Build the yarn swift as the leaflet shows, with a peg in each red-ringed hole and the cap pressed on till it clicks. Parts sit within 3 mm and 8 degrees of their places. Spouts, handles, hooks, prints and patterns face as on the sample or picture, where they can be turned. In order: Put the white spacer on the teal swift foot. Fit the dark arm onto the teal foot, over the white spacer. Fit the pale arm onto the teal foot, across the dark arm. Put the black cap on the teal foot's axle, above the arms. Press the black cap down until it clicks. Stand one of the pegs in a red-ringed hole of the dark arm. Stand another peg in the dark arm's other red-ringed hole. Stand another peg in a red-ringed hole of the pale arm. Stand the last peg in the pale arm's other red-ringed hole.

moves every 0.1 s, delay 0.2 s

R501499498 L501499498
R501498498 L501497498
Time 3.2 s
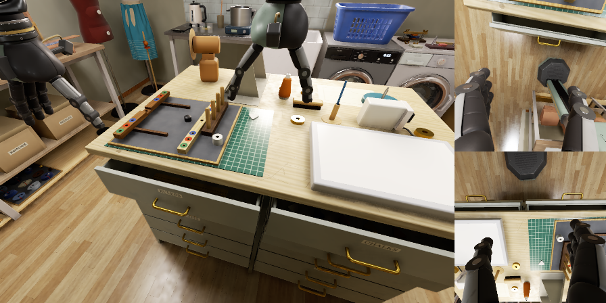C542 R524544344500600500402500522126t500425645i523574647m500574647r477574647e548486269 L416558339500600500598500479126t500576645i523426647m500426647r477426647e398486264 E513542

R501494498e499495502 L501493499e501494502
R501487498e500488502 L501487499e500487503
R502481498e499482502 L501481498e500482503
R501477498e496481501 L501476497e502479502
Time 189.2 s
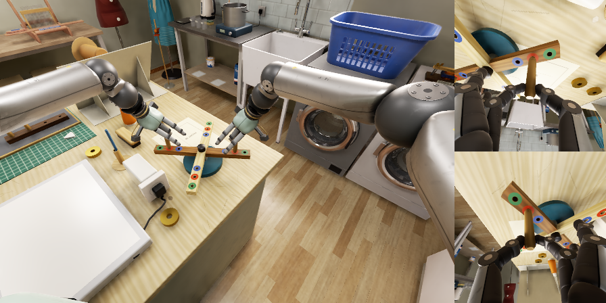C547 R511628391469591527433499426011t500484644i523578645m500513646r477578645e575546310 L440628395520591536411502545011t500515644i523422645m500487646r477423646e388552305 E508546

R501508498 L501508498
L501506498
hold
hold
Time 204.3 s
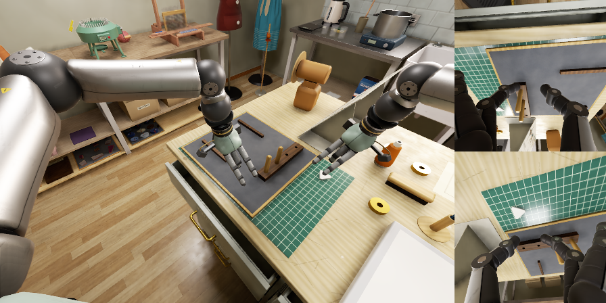C547 R598625362489598518416500446034t500473645i523602629m500525647r477601631e627537278 L506626358517598511446500584034t500527645i523398629m500475647r477397629e426540322 E508546

B503502500
hold
hold
hold
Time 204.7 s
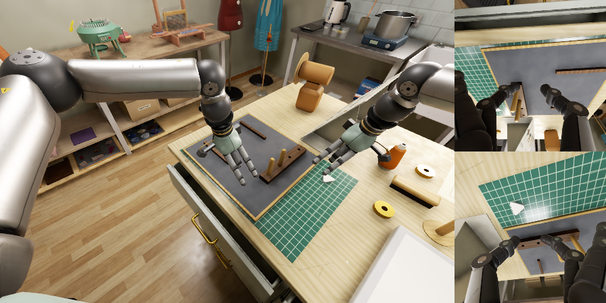C547 R598625362489598518416500446034t500473645i523602629m500525647r477601631e627537279 L506626358517598511446500584034t500527645i523398629m500475647r477397629e426540323 E508546

hold
hold
L510499503500501500500
L524499506500503500500
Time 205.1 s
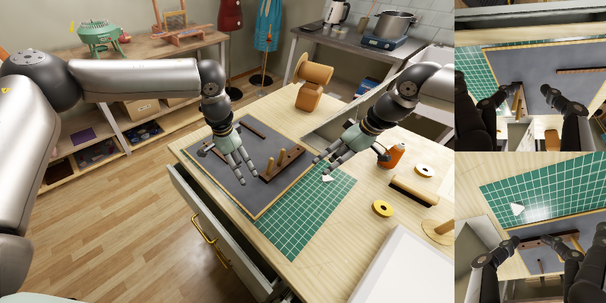C547 R598626362489598518416500446034t500473645i523602629m500525647r477601631e626537280 L506626358517598511446500584034t500527645i523398629m500475647r477397629e425540324 E508546

L535498508500504500500
L541498509500504500500
L545498511501504500500
L545498511501504499500
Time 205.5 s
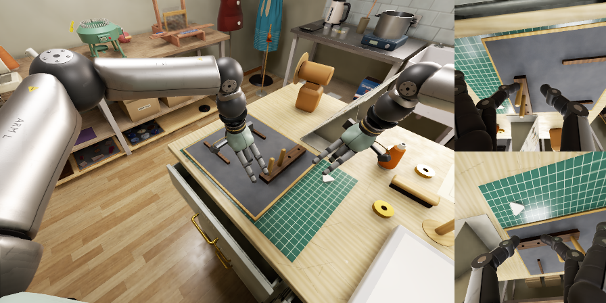C547 R598626362489598518416500446034t500473645i523602629m500525647r477601631e626537280 L518626361518598510450500587034t500527645i523398629m500475647r477397629e435540325 E508546

L540498510501504499500
L533499508501504500500
L525499506
L518498504500502499500
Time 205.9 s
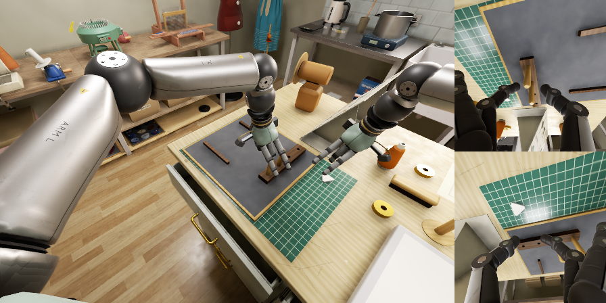C547 R597626362489598518416500446034t500473645i523602629m500525647r477601631e626537280 L537626366518598509456500590034t500527645i523398629m500475647r477397629e455541325 E508546

L509498501500501499500
L501499500
hold
hold
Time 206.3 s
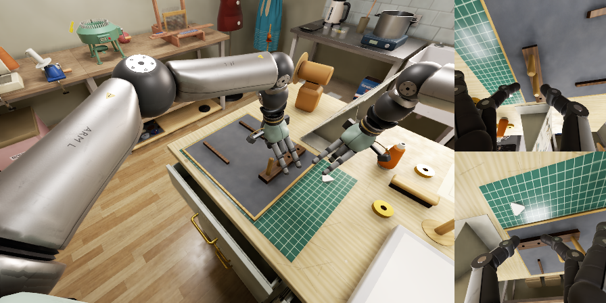C547 R597626362489598518416500446034t500473645i523602629m500525647r477601631e625537280 L544626368519598508458500591034t500527645i523398629m500475647r477397629e466541323 E508546

hold
hold
L498499497
hold
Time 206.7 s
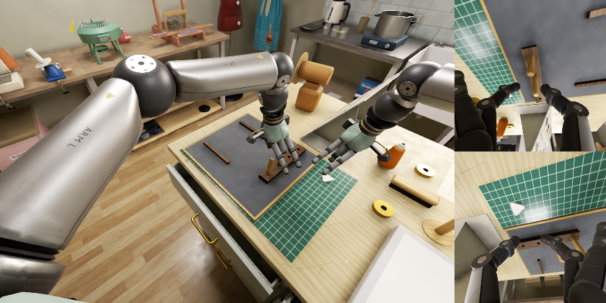C547 R597625362489598518416500446034t500473645i523602629m500525647r477601631e626537280 L544626368519598509458500591034t500527645i523398629m500475647r477397629e467541323 E508546

hold
hold
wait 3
L498510499
L498521499
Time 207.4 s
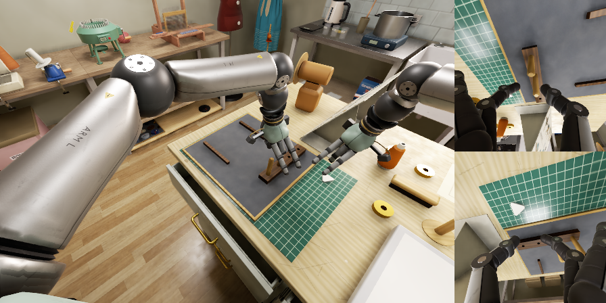C547 R597626362489598518416500446034t500473645i523602629m500525647r477601631e626537280 L544626368519598509458500591034t500527645i523398629m500475647r477397629e466541323 E508546

L498525499
L498524499
L498519498
L499514498
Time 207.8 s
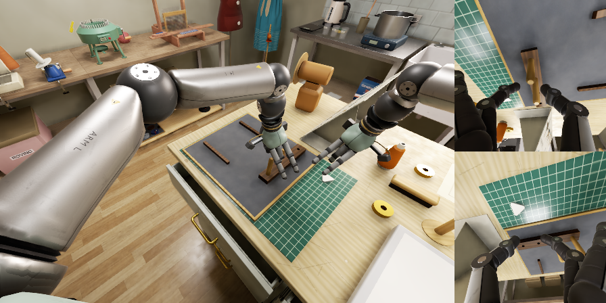C547 R597626362489598518416500446034t500473645i523602629m500525647r477601631e626537280 L544633368519598509457500591034t500527645i523398629m500475647r477397629e467546324 E508546

hold
L498501499
hold
hold
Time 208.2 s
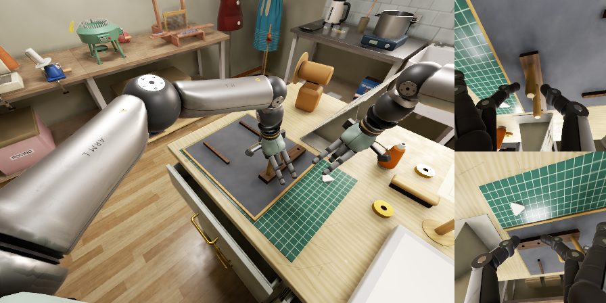C547 R597626362489598518416500446034t500473645i523602629m500525647r477601631e626537280 L544640368519598509458500591034t500527645i523398629m500475647r477397629e467550324 E508546

hold
Lt500496500m500504500
L498499498t500495500m500506500
Lt500495500
Lt500495500m500506500
Lt500495500m500506500
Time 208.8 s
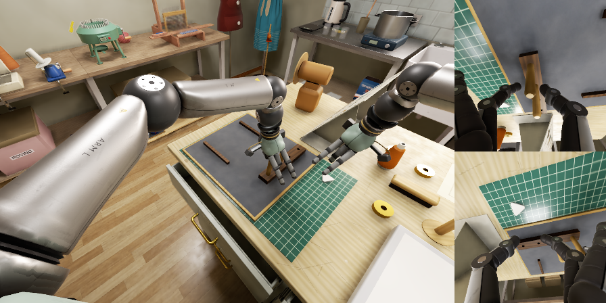C547 R597626362489598518416500446034t500473645i523602629m500525647r477601631e626537280 L544640368519598509457500591031t500525645i523398629m500477647r477397629e467550324 E508546

Lt500495500m500506500
Lt500495500m500506500
Lt500499500m500502499
Lt500489495i500502502m500519491r500503502
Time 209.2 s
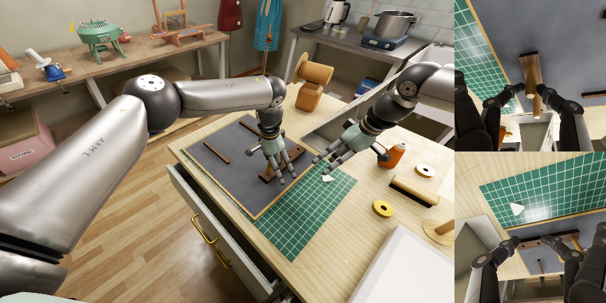C547 R597626362489598518416500446034t500473645i523602629m500525647r477601631e626537280 L544640368519598509457500591017t500519645i523398629m500484647r477397629e467550324 E508546

Lt500478489i500506505m500534480r500506505
Lt500470482m500543469r500506505
Lt500471483i500506505m500542470r500506505
L498493498t500471484i500506505m500543470r500506505e503494499
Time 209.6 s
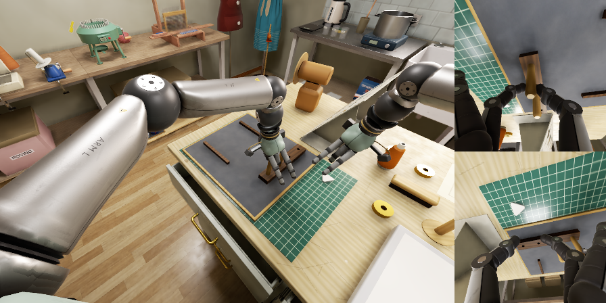C547 R597626362489598518416500446034t500473645i523602629m500525647r477601631e626537280 L544640368519598509457500591013t500517644i523399631m500487646r477400631e467550324 E508546

L498483498t500472485i500507505r500507505
R493499501500503500500 L496473497i500507505r500507504
R482499506500508500500 L491468494500498500500r500507504
R471498511499512499500 L483465491500496500500i500505503r500507504
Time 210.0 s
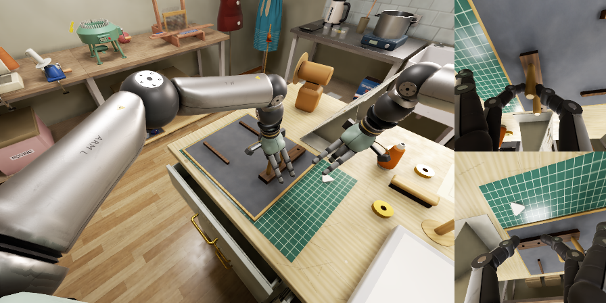C547 R597626362489598518416500446034t500473645i523602629m500525647r477601631e626538280 L543637368519598509458500591011t500516644i523407637m500487646r477407637e467547324 E508546

R464498514499515499500 L475463488500495500500r500507504
R461498516500516500500 L471463485500495500500r500507504e471475500
R460499516500517500500 L470463483499495500500i500503502r500506503e470469496
R461499516500518500500 L472467483499495500500e473471494
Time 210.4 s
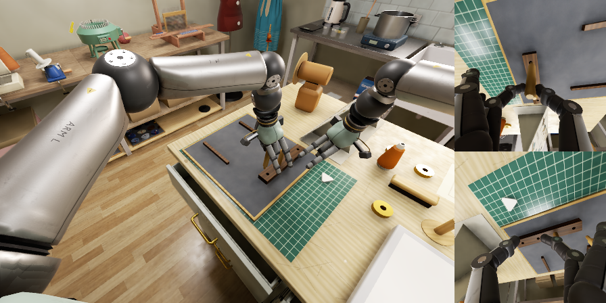C547 R587626367492598519408500461034t500473645i523602629m500525647r477601631e619538287 L537623365518598510453500588011t500516644i523413641m500487646r477416642e457539325 E508546

R462498515500518500500 L475471485500495500500e477474493
R464499515500517500500 L477475487500496501500e480476492
R467500514500514500500 L480478489499497500500i500499499r500501500e484479492
R472499511501512500500 L487485492499498500500e490485493
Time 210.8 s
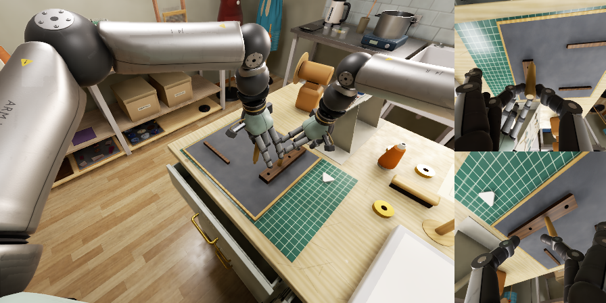C547 R571625375497598520401500487034t500473645i523602629m500525647r477601631e606539297 L526608359518598512447499584011t500516644i523416643m500487646r477421645e444525322 E508546

R478498508501510500500e473499512 L494493496
R486499504501506500500e481499508 Li500502501
Re490498504
R500500499
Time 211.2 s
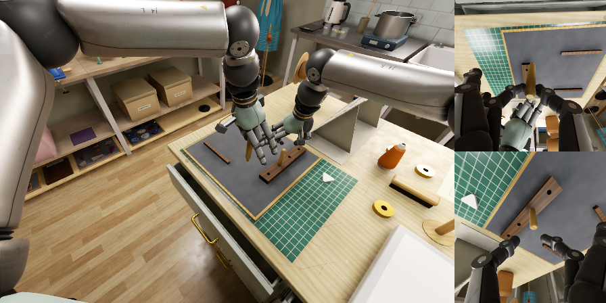C547 R559625380502598520400500506034t500473645i523602629m500525647r477601631e594539303 L520601356517598512444500583011t500516644i523415642m500487646r477423645e439518319 E508546

R501499499500500500500
R500499498
L499499498
hold
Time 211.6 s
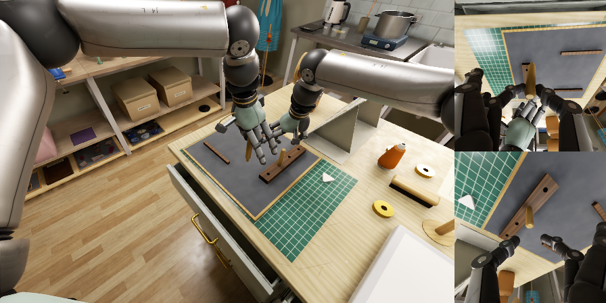C547 R557625381502598521400500509034t500473645i523602629m500525647r477601631e592538304 L520601356517598512444500583011t500516644i523417643m500487646r477422645e438519319 E508546

hold
hold
hold
hold
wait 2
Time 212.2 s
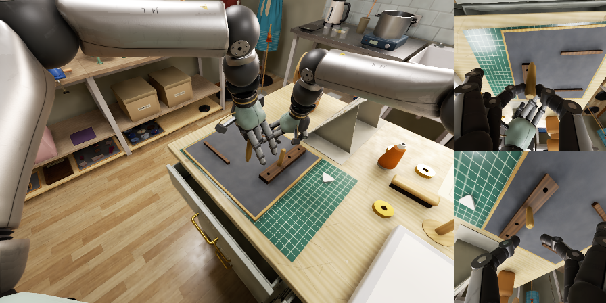C547 R557625381502598521400500508034t500473645i523602629m500525647r477601631e592538304 L520601356517598512444500583011t500516644i523418643m500487646r477422645e439519319 E508546

R500499498
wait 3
R499509498
R499520498
R500525498
R500524499
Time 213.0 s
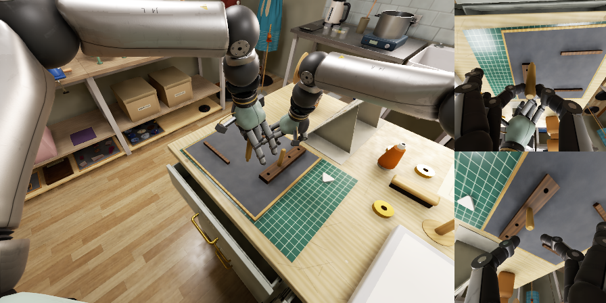C547 R557628381502598520400500508034t500473645i523602629m500525647r477601631e592539304 L520601356517598512444500583011t500516644i523418643m500487646r477422645e439518319 E508546

R500519499
R499513498
R499506498
hold
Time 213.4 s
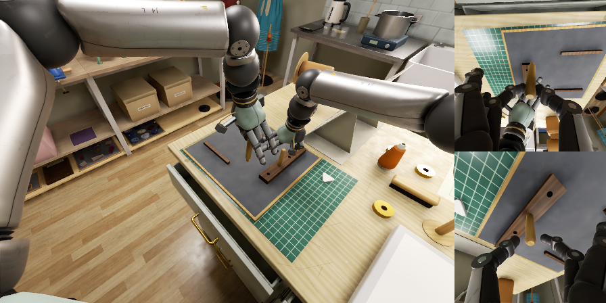C547 R557638381502598520400500508034t500473645i523602629m500525647r477601631e592545305 L520601356517598512444500583011t500516644i523418643m500487646r477422645e438518319 E508546

R500499498
hold
hold
hold
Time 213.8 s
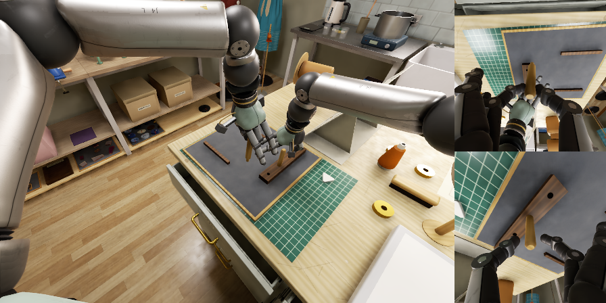C547 R557639381502598521400500508034t500473645i523602629m500525647r477601631e592546305 L520601356517598512444500583011t500516644i523418643m500487646r477422645e439518319 E508546

Rt500503500m500496500r500502498
Rt500505500m500495500
Rm500495500
Rt500504500m500495500r500502498
Rt500504500m500495500
Rt500504500m500495500
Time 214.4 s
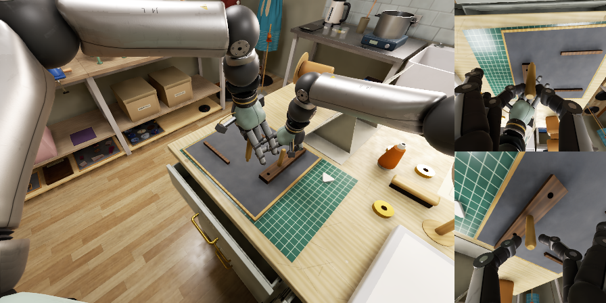C547 R557639381502598521400500508027t500477645i523602629m500521647r477601631e592546305 L520601356517598512444500583011t500516644i523418643m500487646r477422645e439519319 E508546

Rt500504500m500495500
Rt500504500m500495500
Rt500504500m500498500
Rt500510496i500498502m500483492r500501499
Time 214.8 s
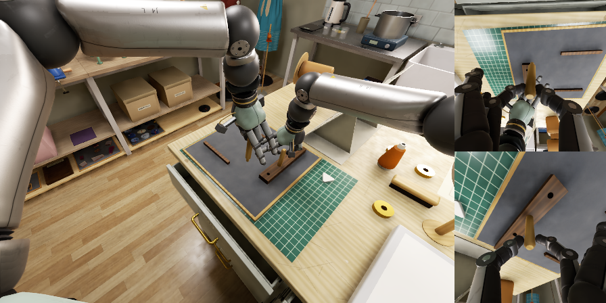C547 R557639381502598521400500508017t500481645i523602629m500516647r477600631e592546305 L520601356517598512444500583011t500516644i523418643m500487646r477422645e439519319 E508546

Rt500521490i500494505m500467481r500498501
Rt500529483m500457469r500495504
R500493499i500494505m500458471r500494505
R500482498t500529484i500494505m500458471r500495503
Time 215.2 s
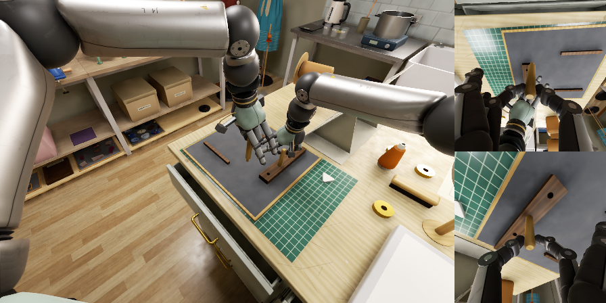C547 R557639381502598521400500508013t500483644i523601631m500514646r477599633e592546305 L520601356517598512444500583011t500516644i523418643m500487646r477422645e439519319 E508546

R504472496t500528485i500493505r500497502
R511468492500499500500i500493505r500498502
R520467488500497500500r500494503
R529468484500496500500i500495503r500496502e524479484
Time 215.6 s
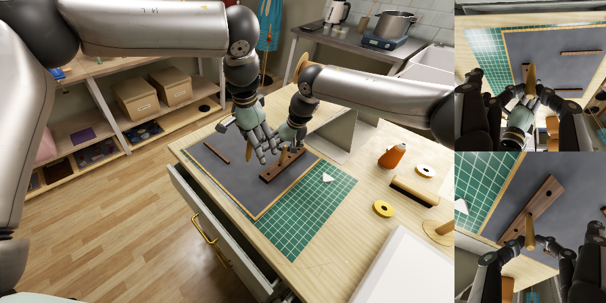C547 R558632380502598521400500508011t500484644i523593637m500513646r477590639e593543304 L520601356517598512444500583011t500516644i523418643m500487646r477422645e439518319 E508546

R536470482500496500500r500499500e526474480
R537472481500496500500e526478478
R537473480500496500500i500497502e526484477
R537473480499496500500
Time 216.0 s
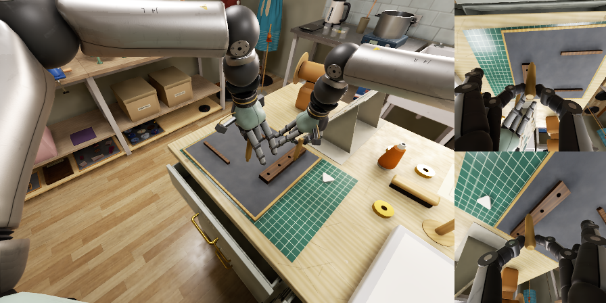C547 R570619375501598521400500503011t500484644i523587641m500513646r477583644e605533296 L520601356517598512444500583011t500516644i523418643m500487646r477422645e438519319 E508546

R535474482499496500500
R531477484500496500500e515486480
R527481485500497499500i500501499e510484482
R522483487500497499500e508489486
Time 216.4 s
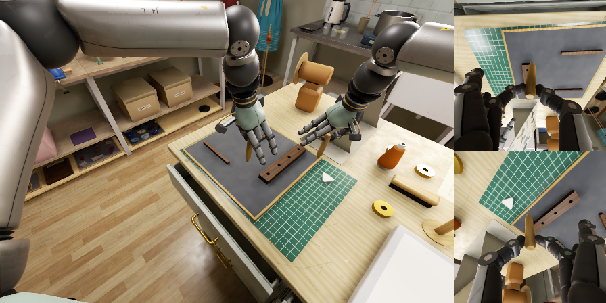C547 R586607367499598521400500497011t500484644i523584643m500513646r477583644e617527285 L520601356517598512444500583011t500516644i523418643m500487646r477422645e438519319 E508546

R514488491
R506494496i500498501
hold
hold
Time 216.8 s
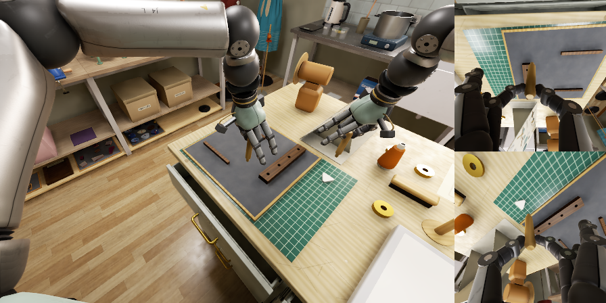C547 R596601362498598521400500492011t500484644i523585642m500513646r477583644e622522278 L520601356517598512444500583011t500516644i523418643m500487646r477422645e438519319 E508546

hold
hold
hold
R498498498
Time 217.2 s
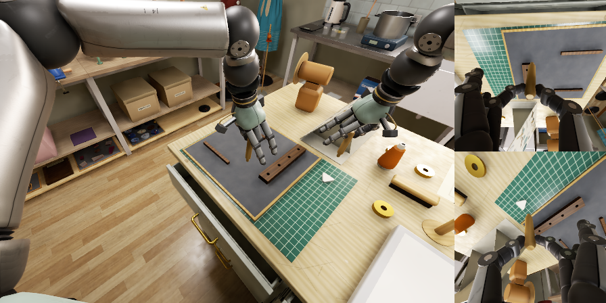C547 R597601362499598521400500493011t500484644i523583643m500513646r477583644e622522277 L520601356517598512444500583011t500516644i523418643m500487646r477422645e438519319 E508546

hold
hold
R498499499
hold
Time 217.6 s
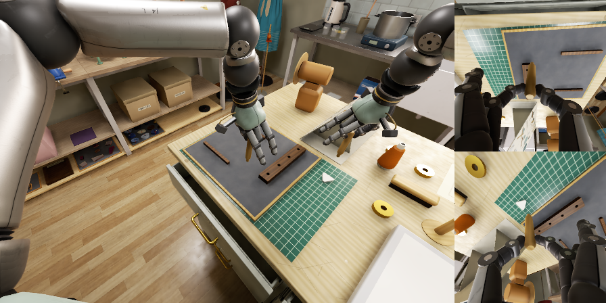C547 R597600362499598521400500493011t500484644i523583643m500513646r477583644e622522277 L520601356517598512444500583011t500516644i523418643m500487646r477422645e438519319 E508546

hold
B498498500
B495496501
B491493503
B487490504
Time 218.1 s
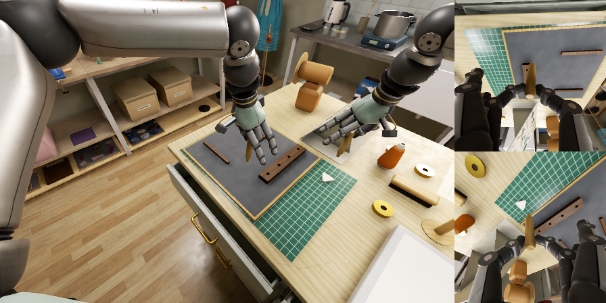C547 R597601362499598521400500493011t500484644i523583643m500513646r477583644e622522277 L520601356517598512444500583011t500516644i523418643m500487646r477422645e439519319 E508546

B482487504
B479484505
B476481506
B473478507
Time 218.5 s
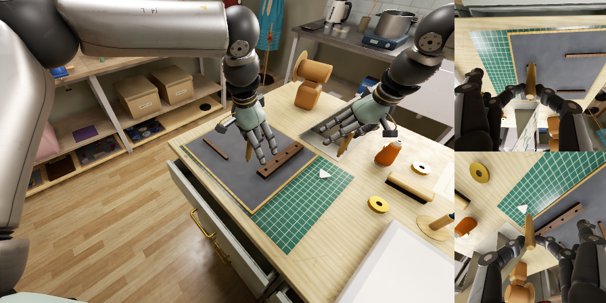C547 R597600361499598521400500493011t500484644i523583643m500513646r477583644e622521277 L520601355517598512444500583011t500516644i523418643m500487646r477422645e438518320 E508546

B469476508
B466474509
B463471510
B460469510
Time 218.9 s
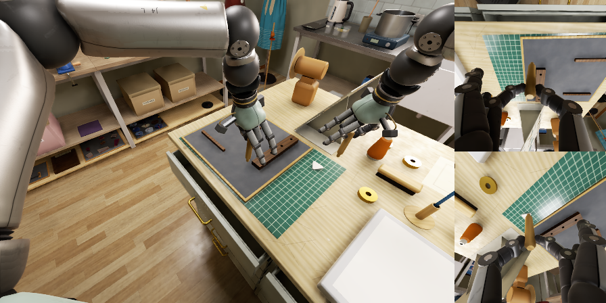C547 R597600362499598521400500493011t500484644i523583643m500513646r477583644e621521278 L520601356517598512444500583011t500516644i523418643m500487646r477422645e438518321 E508546

B457467511
B455465512
B452462512
B450461512
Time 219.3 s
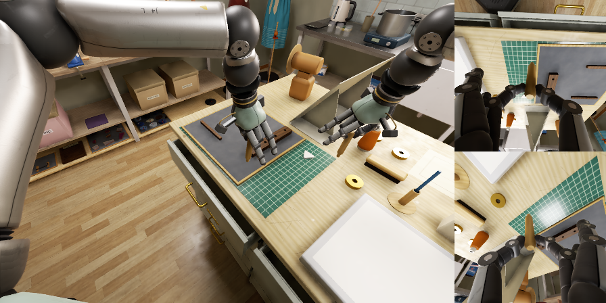C547 R597600362499598521400500493011t500484644i523583643m500513646r477583644e621521279 L520601356517598512444500583011t500516644i523418643m500487646r477422645e437519322 E508546

B449459513
B448458514
B445457515
B443456515
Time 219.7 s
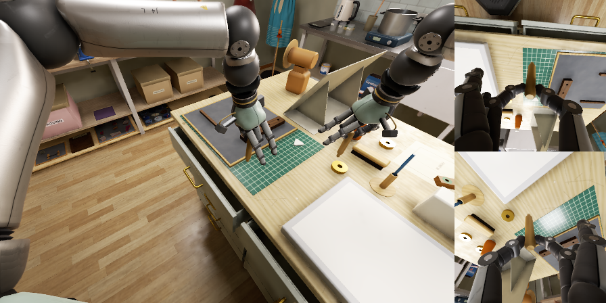C547 R597600362499598521400500493011t500484644i523583643m500513646r477583644e620522280 L520601356517598512444500583011t500516644i523418643m500487646r477422645e437519323 E508546

B443455515
B443455515
B442455515
B442454515
